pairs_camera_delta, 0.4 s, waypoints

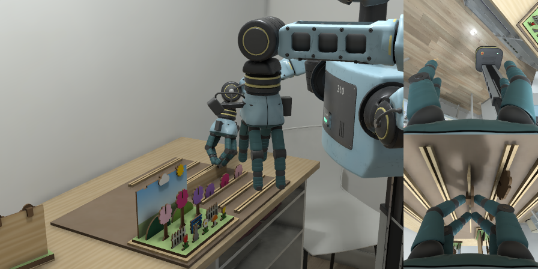R 53 83 1778, -19 98 -3, 85 15 -50, 12, tips 19 -15 131, 19 12 131, -19 8 132, -19 -6 131. L 101 57 962, 1 95 30, -12 -29 95, 112, tips 19 66 131, 19 -66 131, -19 -66 131, -19 66 131. Base. Camera 676, -1 -95 -30

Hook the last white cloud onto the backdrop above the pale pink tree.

R: position x=-2 y=-39 z=-16 grip=-12 thumb thumb_x=+0 thumb_y=+29 thumb_z=-16 index index_x=+0 index_y=-40 index_z=-28 middle middle_x=+0 middle_y=-38 middle_z=-29 ring ring_x=+0 ring_y=+38 ring_z=-31 | L: position x=+0 y=+0 z=+0 rotation rx=+0.0 ry=+0.0 rz=+0.1 | base forward=+0 left=+0 turn_left=+0.0
